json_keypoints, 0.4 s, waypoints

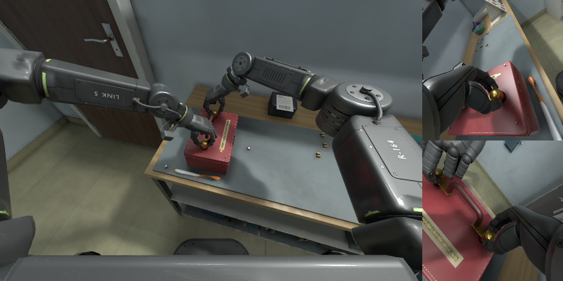R 591 -13 900, 0 0 -100, -1 100 0, 20, tips 13 22 104, 20 54 106, 5 55 105, -8 34 56, -18 33 50. L 436 25 899, 0 0 -100, -14 99 0, 20, tips 12 -24 104, 20 -57 105, 5 -56 105, -8 -34 55, -18 -33 50. Base. Head 0 52. Camera 130 0 1308, 61 0 -79, 0 -100 0
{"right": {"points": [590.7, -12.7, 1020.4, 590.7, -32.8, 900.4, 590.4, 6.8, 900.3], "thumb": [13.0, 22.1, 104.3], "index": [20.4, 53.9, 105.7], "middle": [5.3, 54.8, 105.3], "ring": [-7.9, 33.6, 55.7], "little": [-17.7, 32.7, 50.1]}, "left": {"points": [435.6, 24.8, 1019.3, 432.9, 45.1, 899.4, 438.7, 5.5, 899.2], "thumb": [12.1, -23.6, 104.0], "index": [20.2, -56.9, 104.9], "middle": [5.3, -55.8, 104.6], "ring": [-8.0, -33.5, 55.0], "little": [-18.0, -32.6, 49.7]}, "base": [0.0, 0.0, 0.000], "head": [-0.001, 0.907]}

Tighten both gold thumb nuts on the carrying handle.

{"right": {"points": [590.3, -12.6, 1019.5, 583.9, -21.3, 899.6, 596.9, -4.9, 899.5], "thumb": [16.0, 54.9, 91.0], "index": [17.0, 36.7, 99.0], "middle": [5.0, 40.1, 98.5], "ring": [-7.9, 33.6, 52.7], "little": [-16.8, 32.8, 46.5]}, "left": {"points": [435.2, 24.4, 1018.2, 440.5, 33.5, 898.2, 430.0, 16.0, 898.1], "thumb": [16.6, -59.3, 86.6], "index": [18.0, -38.9, 98.4], "middle": [4.1, -39.7, 97.1], "ring": [-8.0, -33.7, 52.0], "little": [-17.1, -33.7, 46.8]}, "base": [-0.1, 0.0, 0.001]}
